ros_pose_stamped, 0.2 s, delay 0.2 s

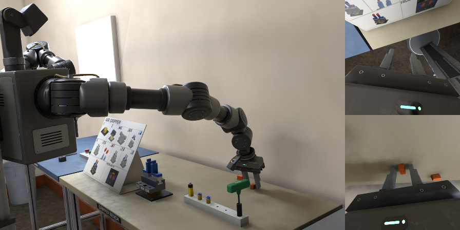R 695 -492 18, 31 -1 -95, 2 100 0, 34. L 370 183 227, 0 0 -100, -71 -70 0, 44. Base. Camera -523 -1140 500, 76 64 -14, 64 -77 -7
right_pose: {position: {x: 0.6948, y: -0.4922, z: 0.0183}, orientation: {x: 0.010, y: 0.988, z: -0.002, w: 0.156}}
right_gripper: {position: 0.0344}
left_pose: {position: {x: 0.3700, y: 0.1830, z: 0.2271}, orientation: {x: 0.923, y: -0.384, z: -0.001, w: 0.000}}
left_gripper: {position: 0.0436}
base: {forward: 0.0000, left: 0.0000, turn_left: 0.000}

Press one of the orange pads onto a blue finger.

right_pose: {position: {x: 0.6945, y: -0.4921, z: 0.0173}, orientation: {x: 0.010, y: 0.987, z: -0.002, w: 0.158}}
right_gripper: {position: 0.0004}
left_pose: {position: {x: 0.3697, y: 0.1831, z: 0.2271}, orientation: {x: 0.923, y: -0.384, z: -0.001, w: 0.000}}
